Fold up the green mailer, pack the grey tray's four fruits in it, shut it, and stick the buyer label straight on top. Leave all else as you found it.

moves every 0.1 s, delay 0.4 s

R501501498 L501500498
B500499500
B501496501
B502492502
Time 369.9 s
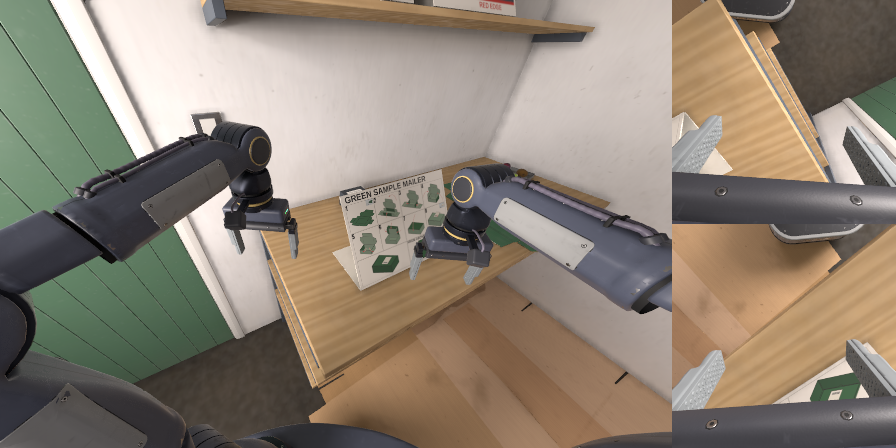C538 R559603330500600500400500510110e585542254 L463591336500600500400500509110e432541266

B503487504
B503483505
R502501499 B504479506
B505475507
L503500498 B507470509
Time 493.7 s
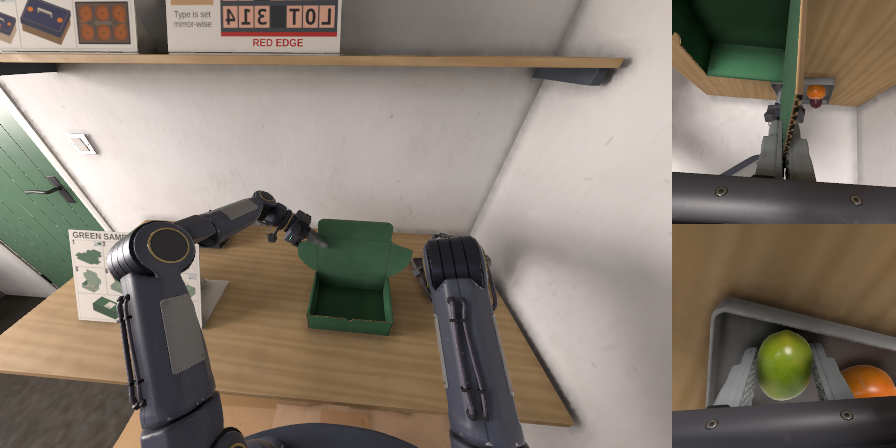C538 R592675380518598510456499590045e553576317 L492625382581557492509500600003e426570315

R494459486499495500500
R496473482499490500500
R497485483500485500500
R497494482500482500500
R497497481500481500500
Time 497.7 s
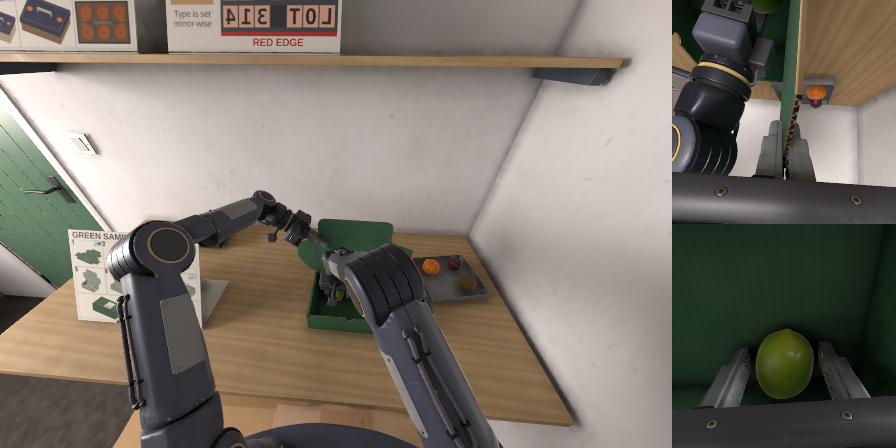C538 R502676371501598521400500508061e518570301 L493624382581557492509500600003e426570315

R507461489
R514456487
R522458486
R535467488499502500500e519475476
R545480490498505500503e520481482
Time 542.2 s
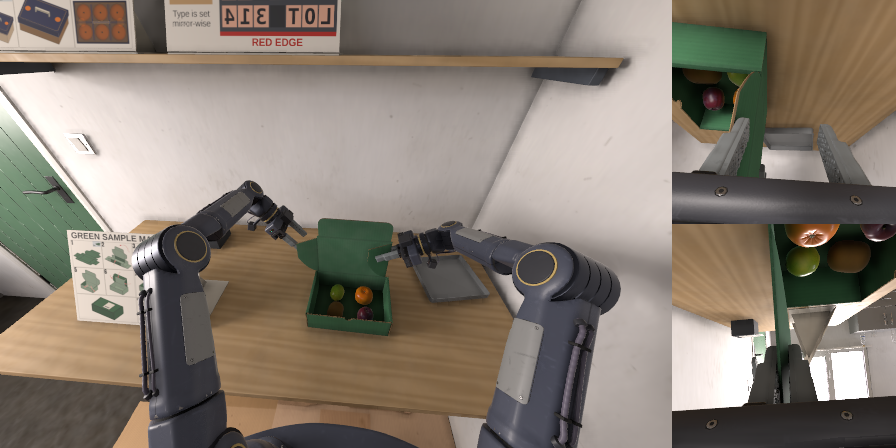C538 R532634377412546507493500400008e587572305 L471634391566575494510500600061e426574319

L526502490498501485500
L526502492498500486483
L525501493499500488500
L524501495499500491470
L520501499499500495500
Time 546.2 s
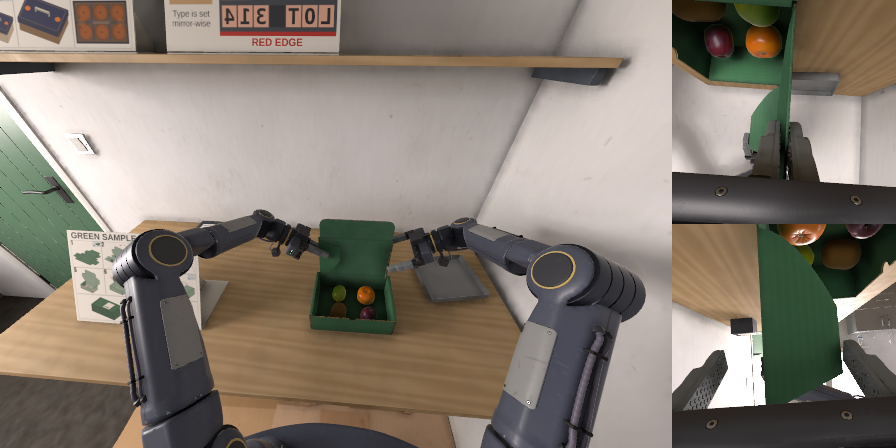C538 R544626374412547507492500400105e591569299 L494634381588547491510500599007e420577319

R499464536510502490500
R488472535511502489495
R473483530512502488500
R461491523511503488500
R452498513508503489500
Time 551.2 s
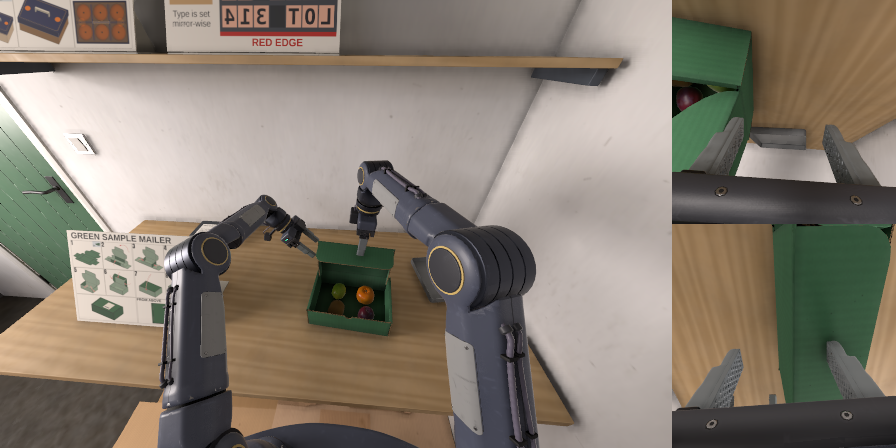C538 R518619375494600504490503401076e545556297 L485650400569572491509504600071e435590331

R500515487495501499500 L529523494
R500516488495500500500 L526518494499501501500
R500517488494500501500 L522514494
R500517488494500501500 L516510496500500500503
R501517489496500501497 L510508497
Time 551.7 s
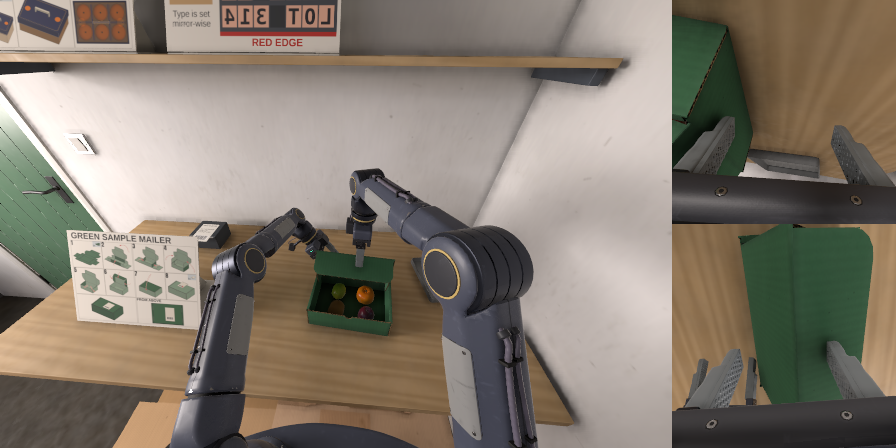C538 R517623367499600496486495401076e543555296 L502666398565574481515512598087e448602337

R500518489 L506505498
R500518489500500500500
R500519490
R500519491502500500500e494495492
R500519492505500500493
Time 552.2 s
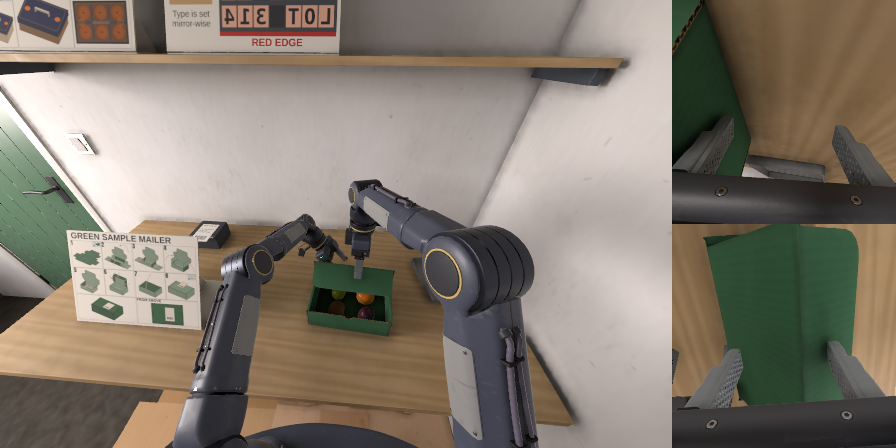C538 R517630360498599488486487402076e544555296 L509670397565574481515512598090e451603337

R500518493510500499500
R501519494515500498497
R501519495518500497500
R501518497518500497500
R501517497518500497500
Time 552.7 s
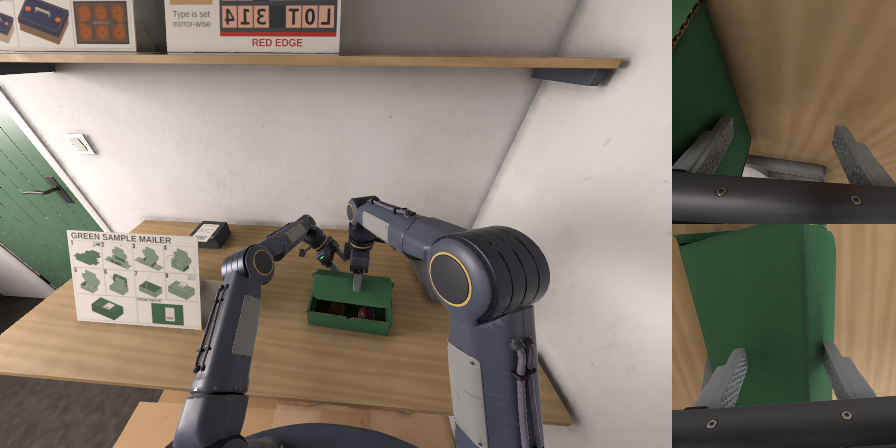C538 R516637354499600493486493401068e543551290 L509670396565574481515512598090e451603337

R501518498517500498500
R501518498516500498500
R501518498515500498500
R500517498514500498500
R500517498512500499500
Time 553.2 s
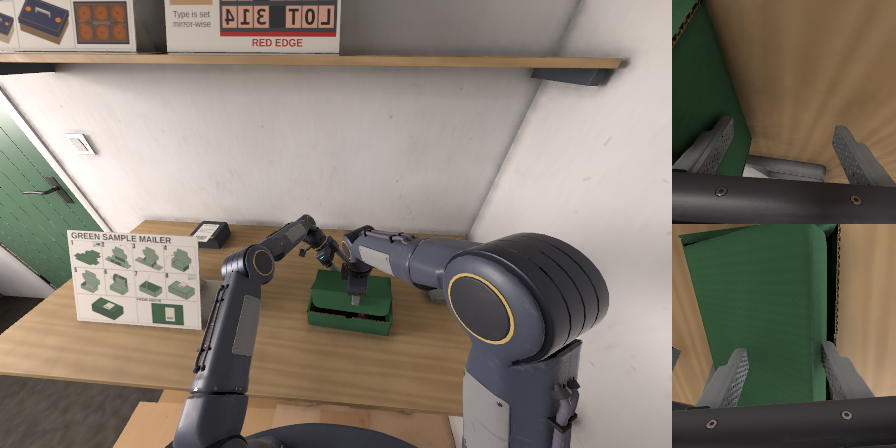C538 R515645351503597523487523404066e541545279 L509670397565574481515512598089e451603337

R500514498504500500500
R501510499492500501504
R501506500484500502500
R501505499481500503508
R500505497481500503500
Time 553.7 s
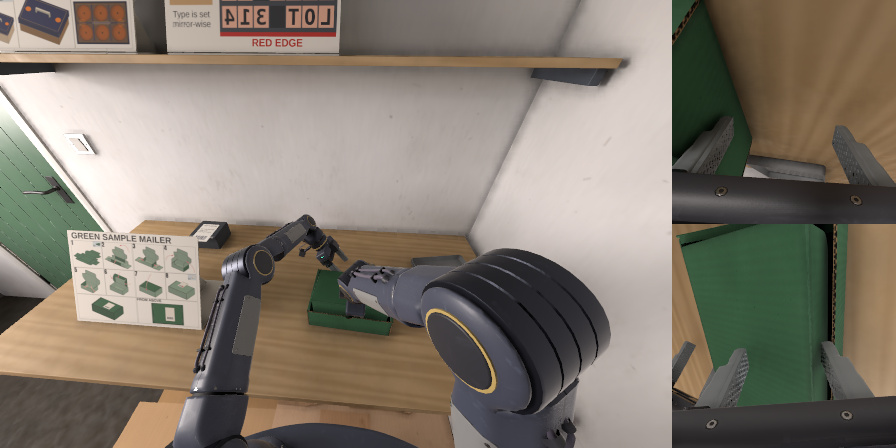C538 R515652348505591541487541410065e533545273 L509670397565574481515512598090e451603337

R501506496481500503507
R500507495481500503500
R500509496480500504500
R500510497482500503500
R501509498486500502500
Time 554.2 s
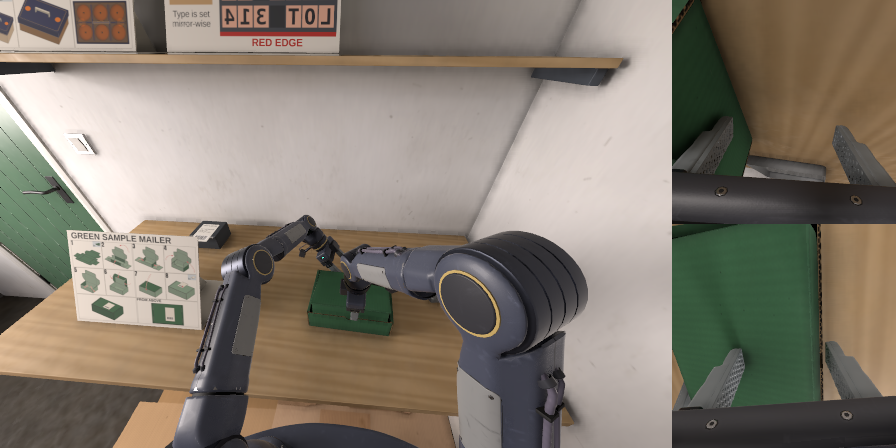C538 R515654346502599511487511402079e542548285 L509670396565574481515512598090e451603337

R501507498491500501500
hold
R501502500 L497496503
R502500500 L490488508
R502496500 L479477512
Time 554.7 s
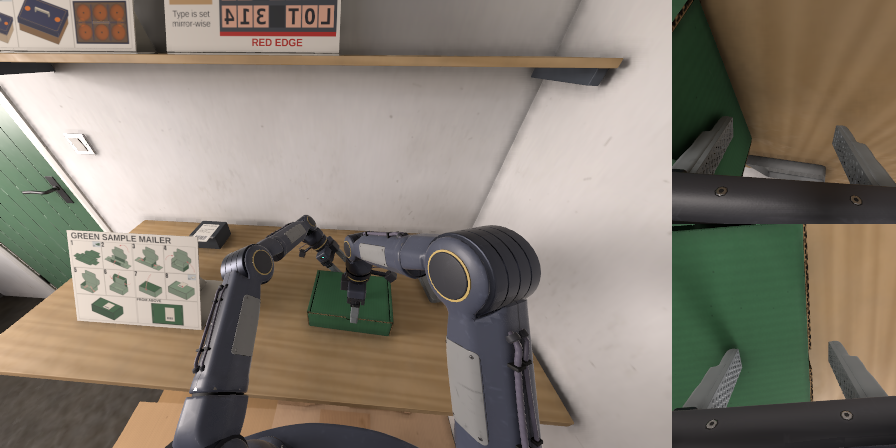C538 R514657345498599485487485402079e544555296 L509670396565574481515512598090e450602337

R501492501 L471470513
R501490501 L466469503501500502500
R501491501 L465475486503500504500
R502491501e496497494 L465481471505501505500
R502491502 L465485465505501505500
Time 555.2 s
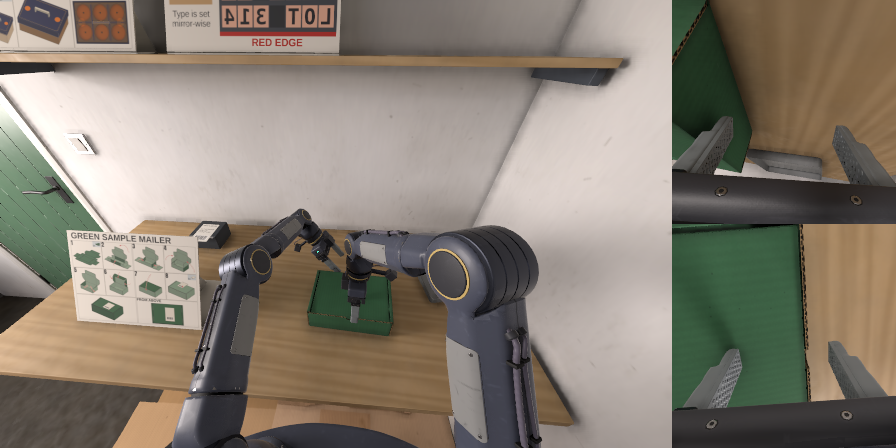C538 R514655344498599484487484402078e544554295 L501661400565574481515512598090e449602337

R503491504500500500497 L465486463504501505500
R505492505501500500500 L465485462504500505500e475453461
R506494506502500500500 L467487460504501505500
R507495507503500500500 L470489457505501506500
R507497509504501500485 L478494453503500504478
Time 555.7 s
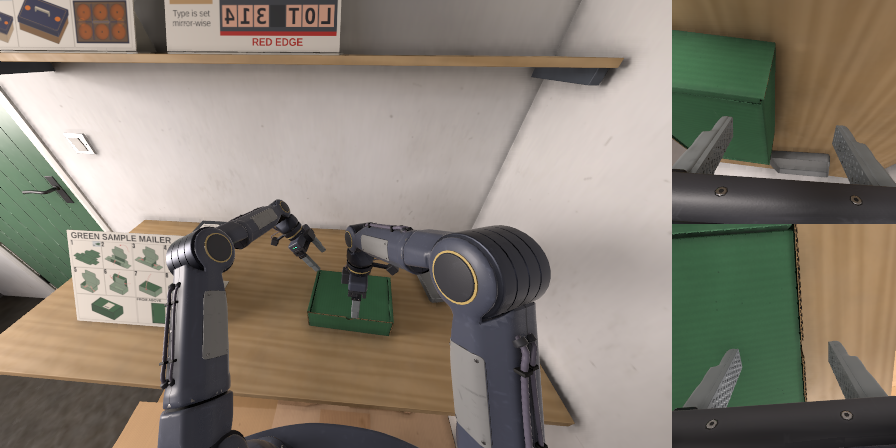C538 R515649345498599484487484402078e545553293 L483650387559580487515506599090e433577323

R508497510504501499500 L488500448500499501500
R508498510504500499491 L499506447498498498460
R508498510504500500500 L506509447497498498460
R509499509503500500493 L510511447496498498460
R509499509503500499500 L511512447496498497500
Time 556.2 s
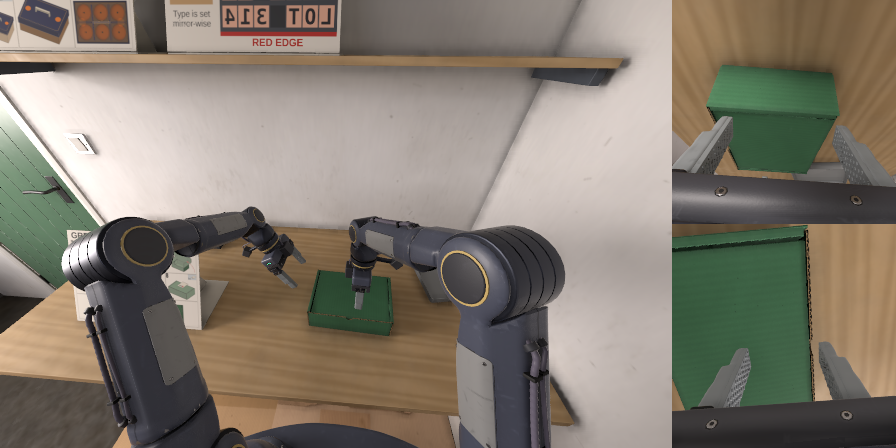C538 R518646349498599490486489402060e546552292 L469645363554584492514500599090e424558302

R508499510504500499492 L510512448497498497500
R507498510504500500500 L510511447497498497500
R507499509503500500497 L510510452497498497460
R507500508503500500500 L509509462498498498460
R505501505 L506507476499499499460
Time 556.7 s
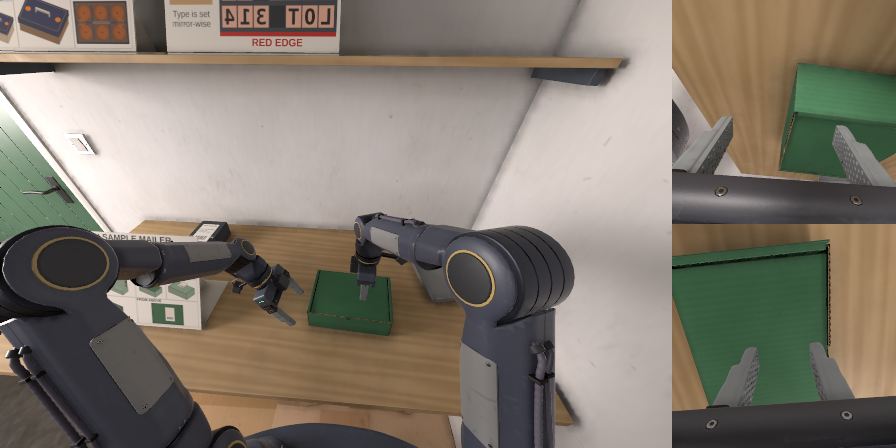C538 R521644353499600496486496401038e547551291 L473650335558581491510504599079e421551287

R503501503 L503504489499500500460
L501502498499500500460
L501501501500500500460
L501501501500500500500
hold
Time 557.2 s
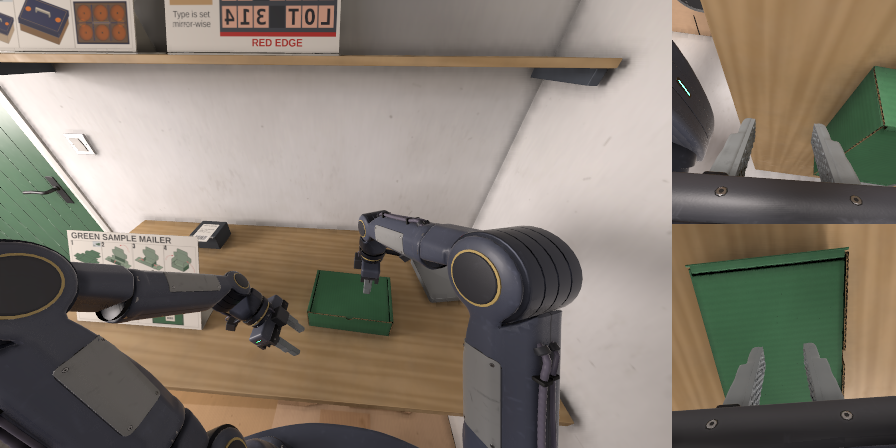C538 R524643356499600500486500401035e548551291 L476653318561579490507507600041e420548279

hold
hold
hold
hold
L502502501
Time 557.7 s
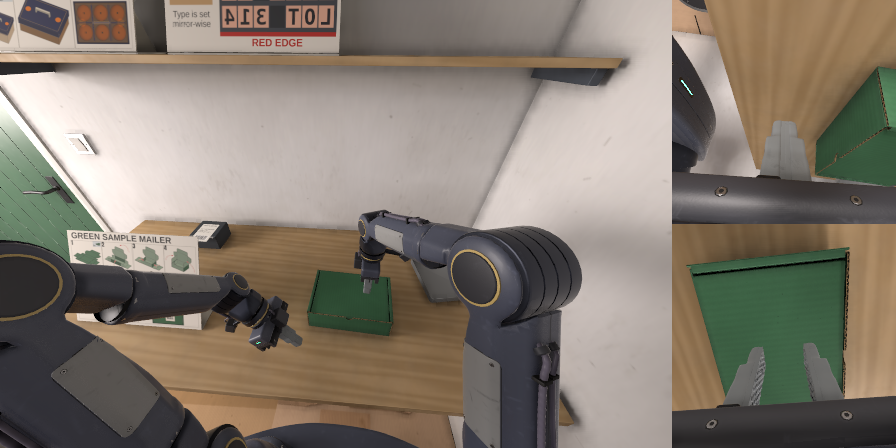C538 R524643356500600500486500401035e548551291 L476653318561579490507507600000e420548279

R502502500 L503502502
R504501499 L505501502
R504501499 L505501502
L504501501
R502502501
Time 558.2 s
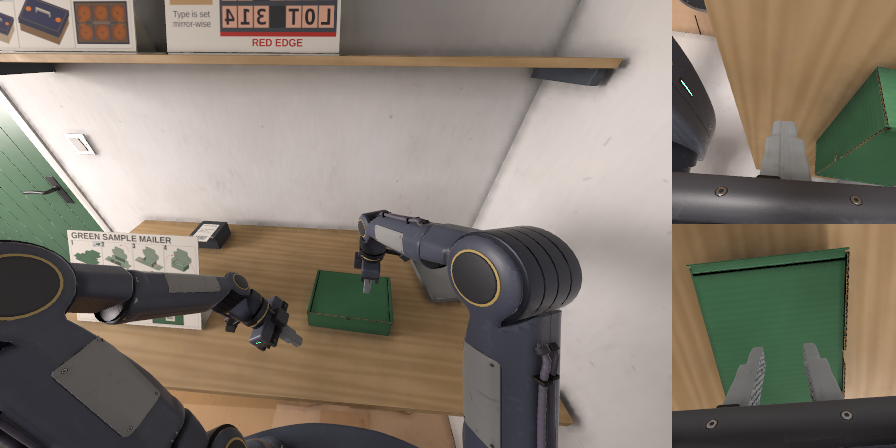C538 R524643356500600500486500401035e548551291 L477653318561579490507507600000e421548280

hold
hold
hold
R503503505501500499500
R505505511504500498500
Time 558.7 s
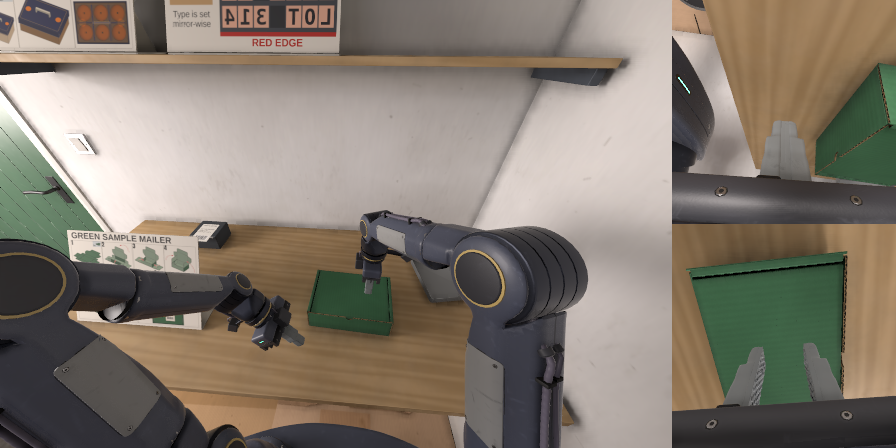C538 R525643356499600500486500401035e549551290 L478653319561579490507507600000e421548280

R508507519507500497500e500503504
R511509528510501496500e503504507
R513509536513501496500e504506509
R513509543517500496500e505507510
R512508549520499497500e507509512
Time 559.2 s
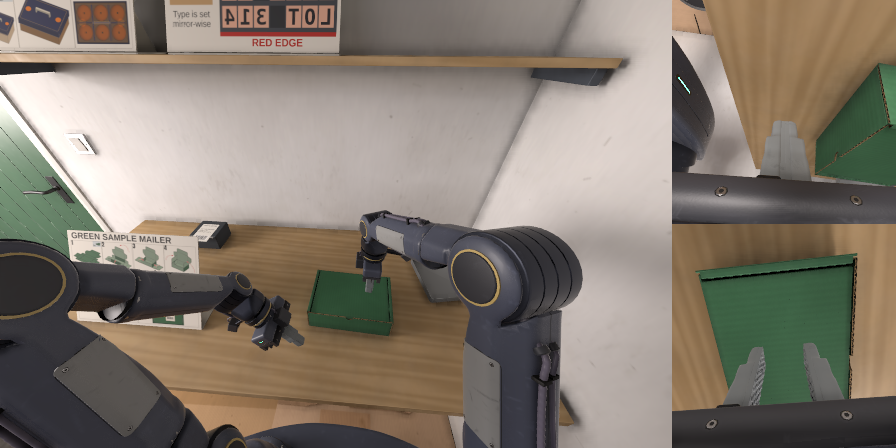C538 R526644360502600505486505401035e549551292 L478653319561579490507507600000e421548280

R509506554521497499500e509510514
R506503558523496500500e510512515
R501500559525494503500e512514516
R494497557525492506500e514515515
R487494555525489508500e516516516
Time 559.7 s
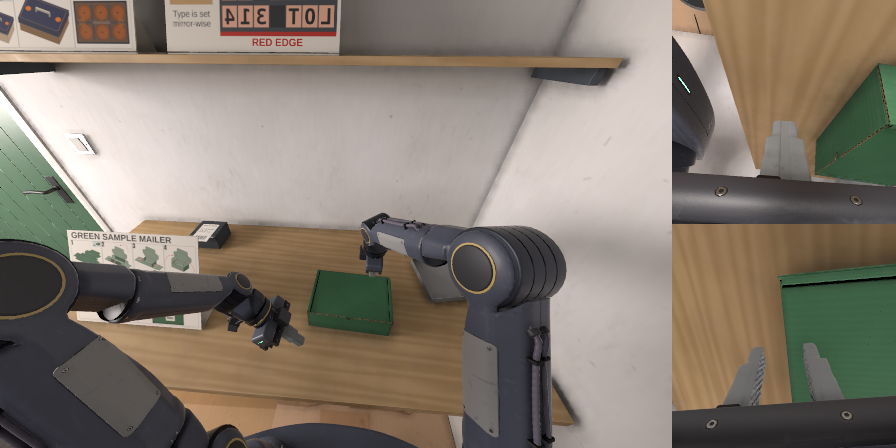C538 R532648382508594534488535407035e553556299 L478653319561579490507507600000e421548280

R481491548524487511500e518517515
R477489541523485513500e520518514
R474488531520483515500e521519513
R471488522517481516500e522520512
R473488512514480516500e522520510
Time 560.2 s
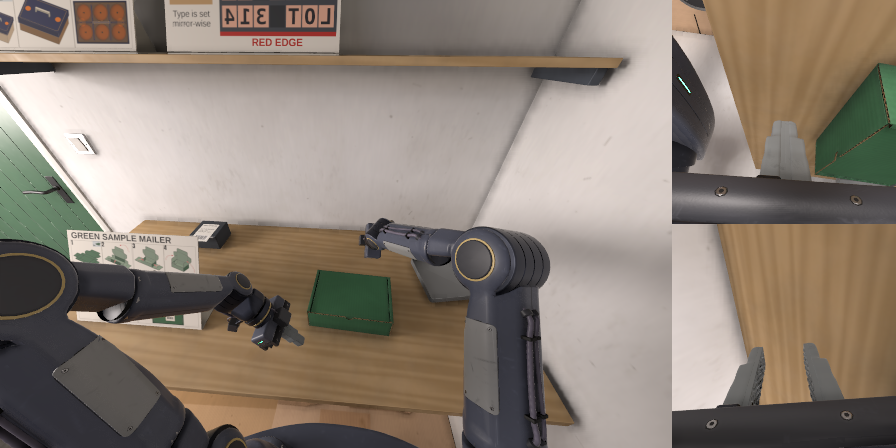C538 R527645409490571569494569428035e562565308 L478653318561579490507507600000e421548280

R475489503512479516500e522520508
R478490496509479515500e522519506
R482493489506480513500e520518505
R486496485504481512500e519516503
R491498484502483510500e516514502
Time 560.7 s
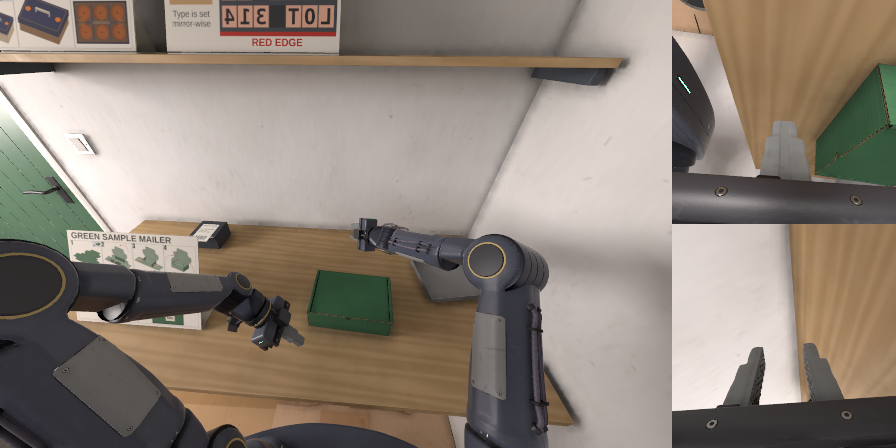C538 R513638419451543576493585448035e573576314 L478653318561579490507507600000e421548280

R495500484501484508500e513512501
R498501484501487506500e511509500
R499502487500490504500e509507500
R500502490499492503500e505504500
R501502495e501501500
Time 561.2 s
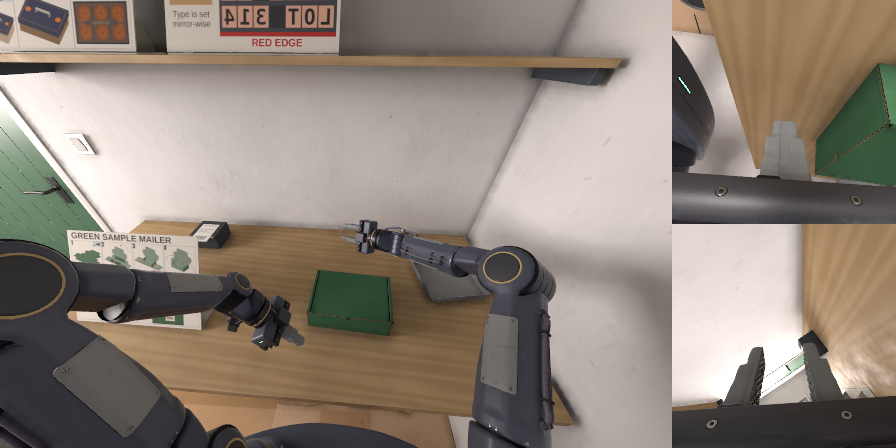C538 R506635412423526558493587451035e583586316 L477653318561579490507507600000e421548280

R501502498500498501500
hold
hold
hold
B500503502
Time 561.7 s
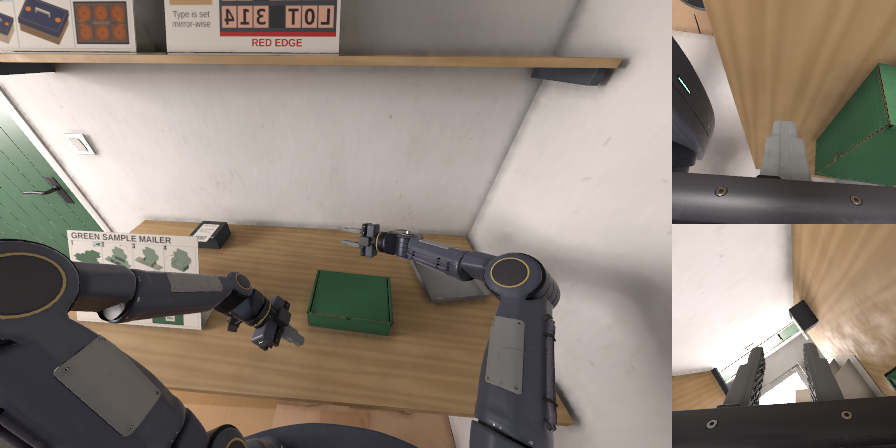C538 R506635407416523549495587450035e587589316 L477653318561579490507507600000e420548280

B500511503
B500521503
B500532501
B500540499
B501544498
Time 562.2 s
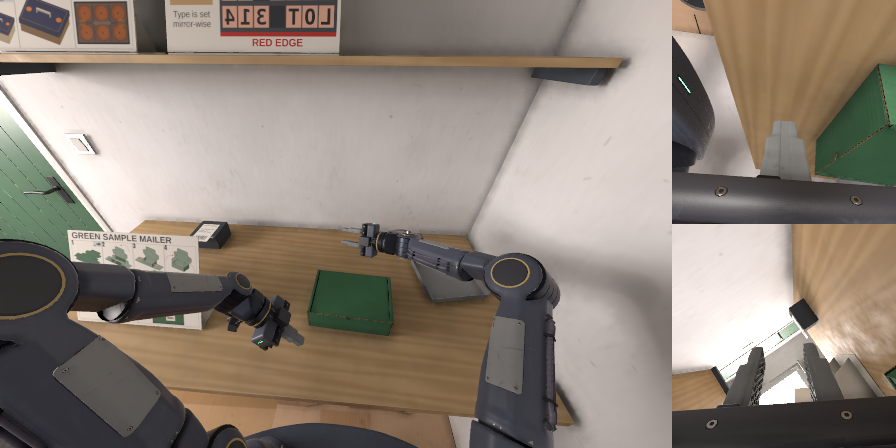C538 R506635407416523549495587451035e587589317 L478653319561579490507507600000e421548281

B500549500
B500556501
B500563502
B501569502
B501571502
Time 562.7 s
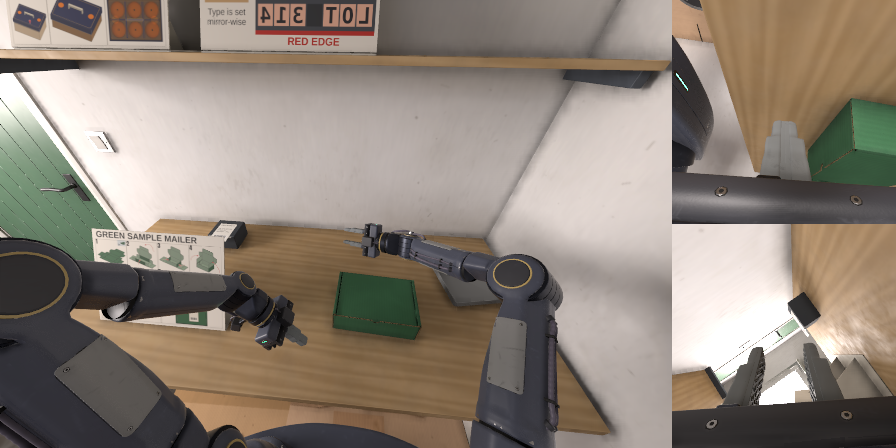C538 R509636406416522549494587450035e590589314 L480653318561579490507507599000e423548279

B501574502
B501575503
B501574503
B501572503
B501567503
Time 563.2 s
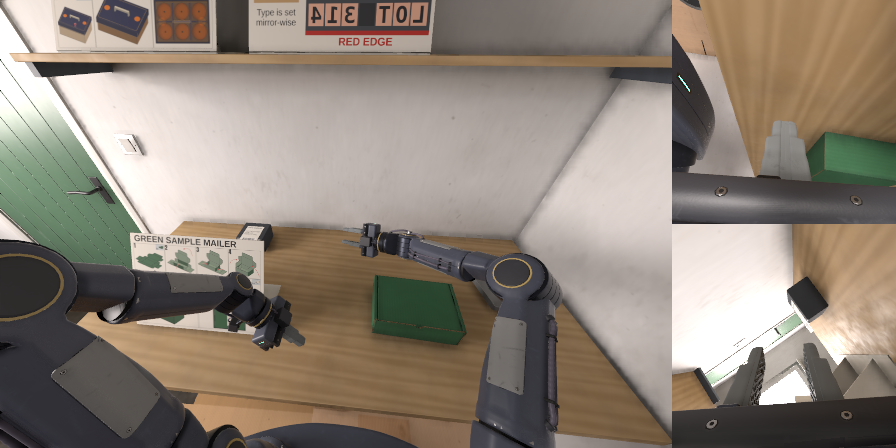C538 R507636406416523549495586450035e588589313 L478653317561579490507507599000e421548277

B500562502
B500560503
B501555502
B501547502
B501537501
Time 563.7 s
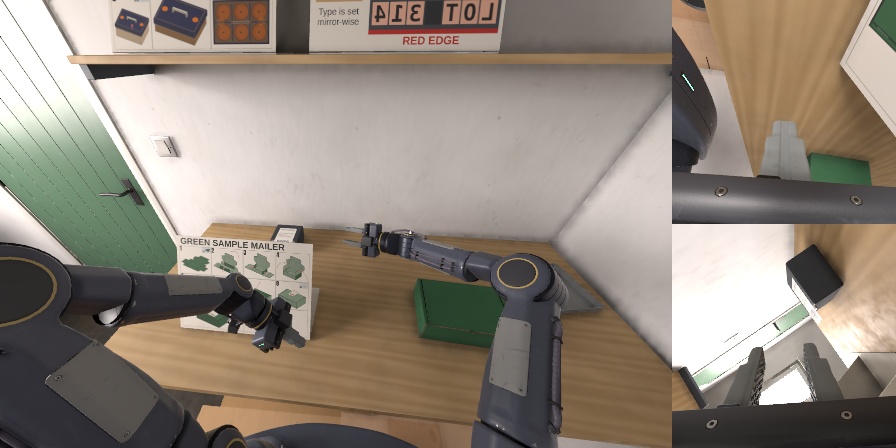C538 R505635406416522549494587450035e585588315 L476652318560579490507507600000e418547278

B500529501
B500521501
B500512501
hold
hold
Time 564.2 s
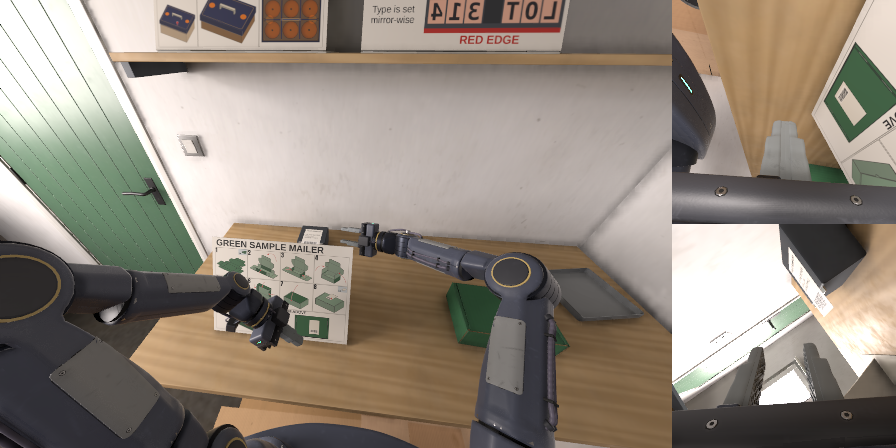C538 R505635406416523549495587450035e586588314 L476653318561579490507507599000e419547277

hold
hold
hold
R497508499
R492517499
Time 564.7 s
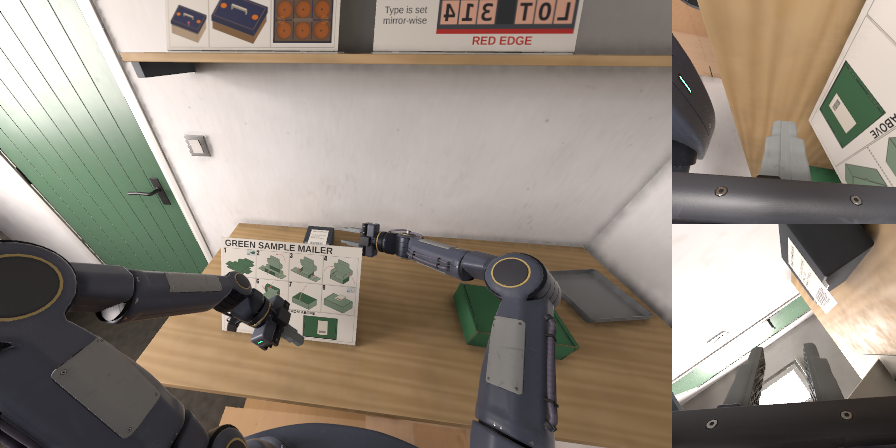C538 R506635406416523549495587450035e586588315 L477653318561579490507507599000e420548278

R486527500
R483530500
R480532501
R480529503
R480522505
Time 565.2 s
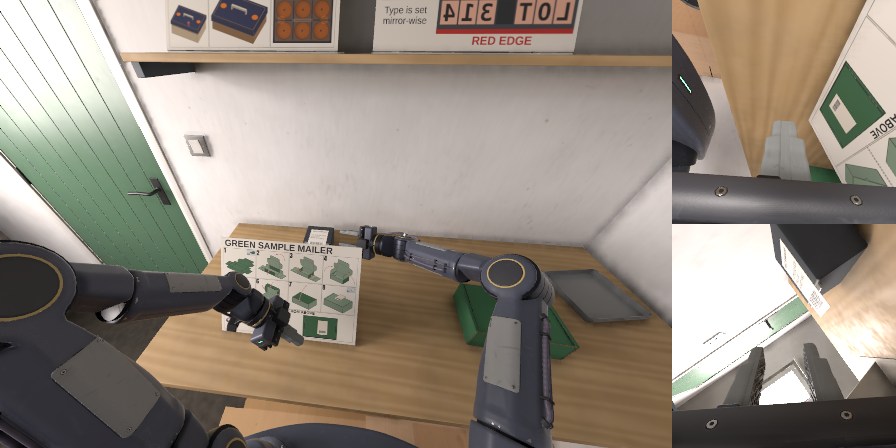C538 R502641407416523549495587450035e585592317 L477653318561579490507507599000e420548278

R483513507500501500500
R485507507
R485505508
R484504509
R484504509e482508506
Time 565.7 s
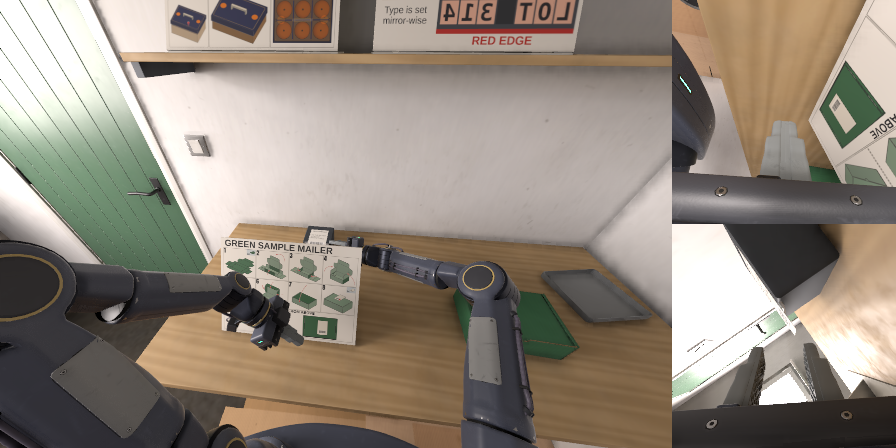C538 R492654409416523549494587450035e579603323 L477653318561579490507507599000e420548278

R485504508
R486503508
R488502506
R492501504
R497501501
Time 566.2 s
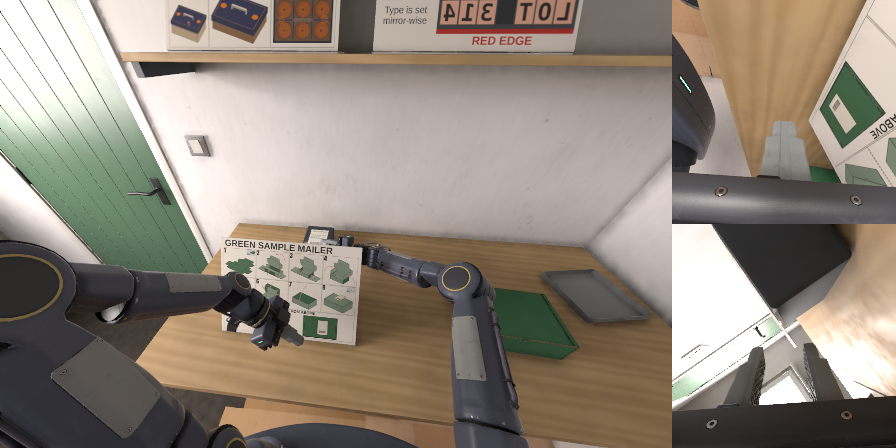C538 R484656414416523549494586450035e571607326 L477653318561579490507507599000e420548278

R499501500
hold
R501500499500500500466
hold
hold
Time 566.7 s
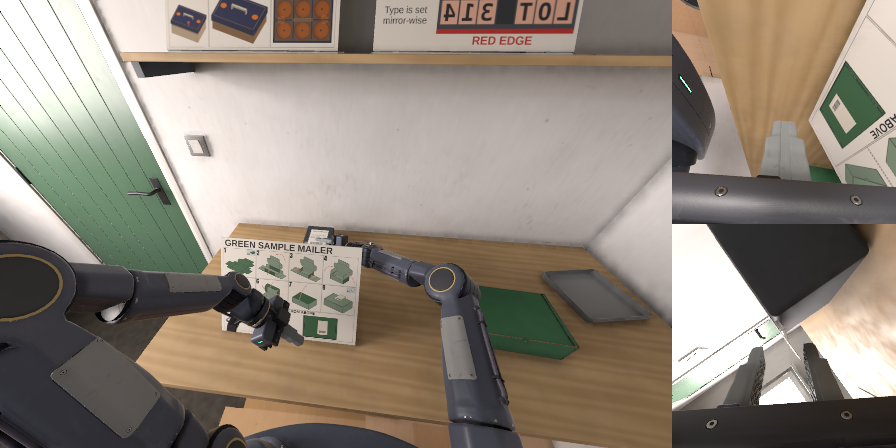C538 R480657416416523549494586450035e566609327 L477653318561579490507507599000e420548278

hold
hold
hold
hold
hold
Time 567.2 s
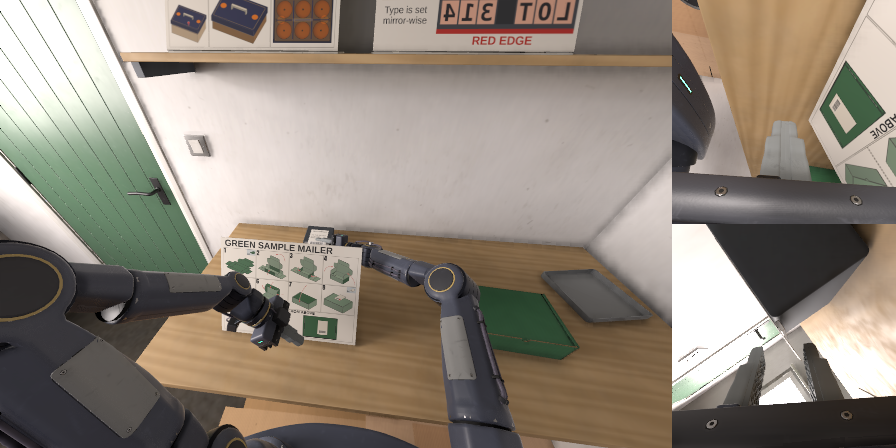C538 R480657416416523549494586450021e566609327 L477653318561579490507507599000e420548278

hold
hold
R500501497
R500496496
R500489496
R500483495
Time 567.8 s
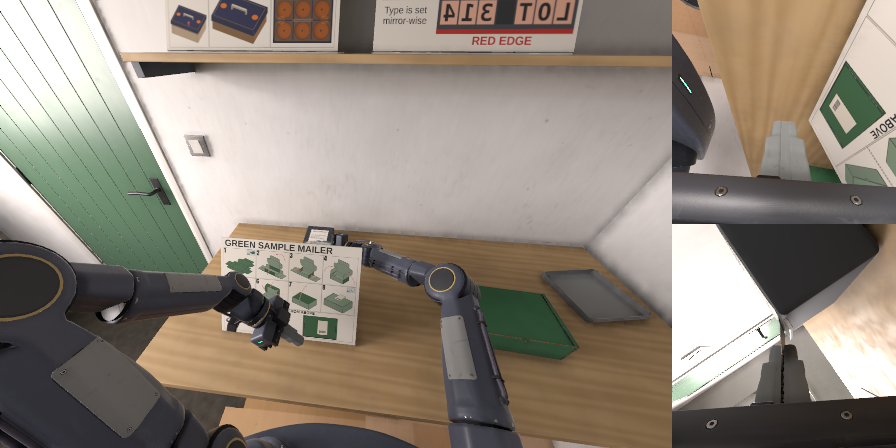C538 R480655417416522550494587451000e566609327 L477653318561579490507507599000e420548278

R502479498
R502478499
R502477500
R503476500
R511477500
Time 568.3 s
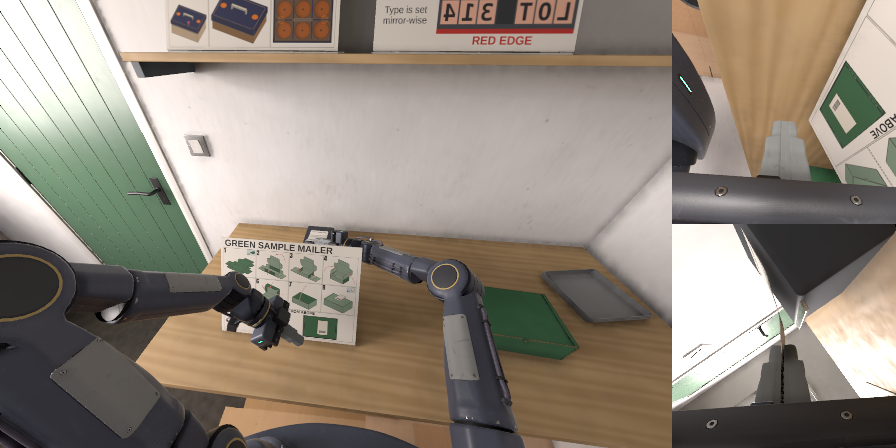C538 R480649416416523549494586450000e566603326 L477653318561579490507507599000e420548278

R520480499
R528484497e515485492
R530487496e518488492
R526491496
R519494497
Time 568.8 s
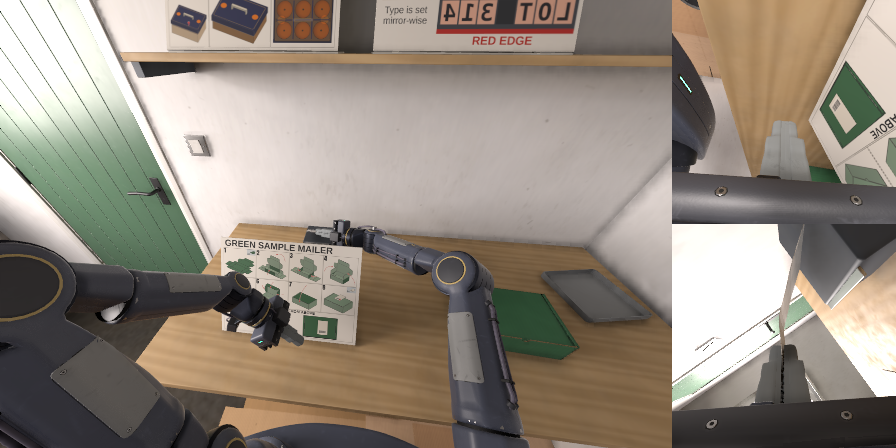C538 R484637416416523549494586450000e567594323 L477653318561579490507507599000e420548278

R511497497 L501501499
hold
hold
R500501499
hold
